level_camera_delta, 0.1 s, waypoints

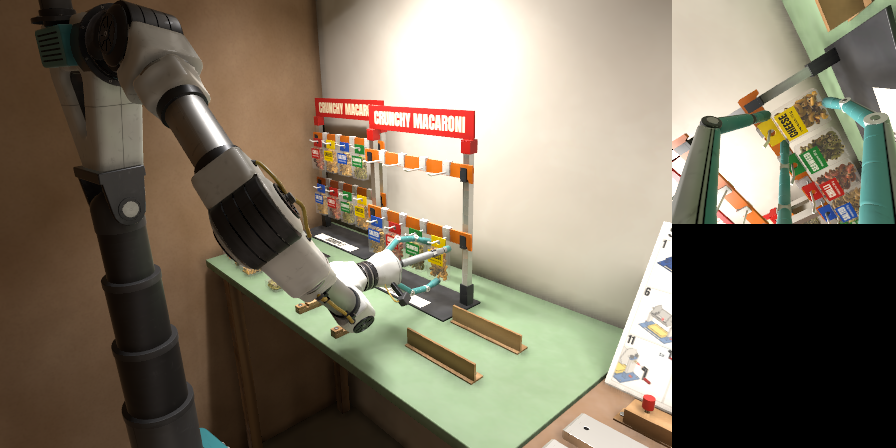R 207 437 1044, 81 5 59, -53 49 69, 75, tips 0 -29 200, 61 36 200, -26 17 200. Base. Camera 572, -2 32 95, 100 6 0

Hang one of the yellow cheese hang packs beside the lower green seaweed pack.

R501499500500500500517t500489500i506502500m493504500 B500500500
